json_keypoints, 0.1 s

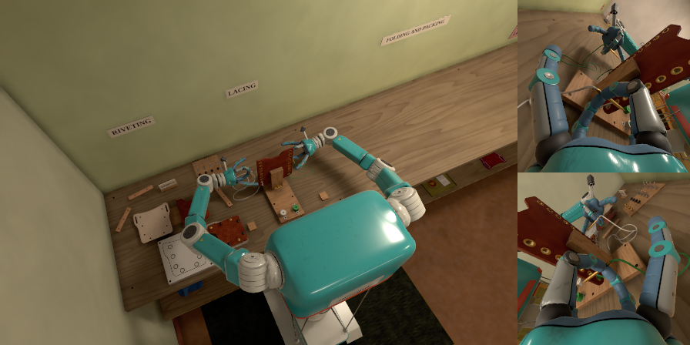R 539 -99 125, 0 99 -15, -1 -15 -99, 0, tips 0 -6 111, 76 0 121, 0 6 111, -76 0 121. L 539 106 127, -1 -99 -14, 0 -14 99, 0, tips 0 5 112, 75 0 122, 0 -7 112, -75 0 122. Base. Camera -244 330 1379, 51 -17 -84, -40 -92 -5
{"right": {"points": [539.4, -218.1, 143.3, 539.1, -97.9, 135.0, 538.9, -101.0, 115.2], "thumb": [0.0, -5.9, 110.9], "index": [76.4, 0.0, 121.2], "middle": [0.0, 6.1, 111.2], "ring": [-75.5, 0.0, 121.3]}, "left": {"points": [540.2, 224.7, 143.5, 539.1, 104.5, 136.5, 539.1, 107.4, 116.7], "thumb": [0.0, 4.9, 111.7], "index": [74.8, 0.0, 121.9], "middle": [0.0, -6.5, 111.9], "ring": [-75.5, 0.0, 122.0]}, "base": [0.0, 0.0, 0.000]}

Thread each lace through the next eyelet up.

{"right": {"points": [539.3, -218.1, 143.3, 539.0, -97.9, 135.0, 538.8, -101.0, 115.2], "thumb": [0.0, -0.8, 106.9], "index": [76.9, 0.0, 121.0], "middle": [0.0, -1.9, 105.6], "ring": [-75.2, 0.0, 121.5]}, "left": {"points": [540.1, 224.7, 143.5, 539.1, 104.5, 136.5, 539.1, 107.3, 116.7], "thumb": [0.0, -1.0, 107.4], "index": [74.9, 0.0, 121.8], "middle": [0.0, 3.3, 104.4], "ring": [-76.1, 0.0, 121.5]}, "base": [0.2, 0.0, 0.000]}
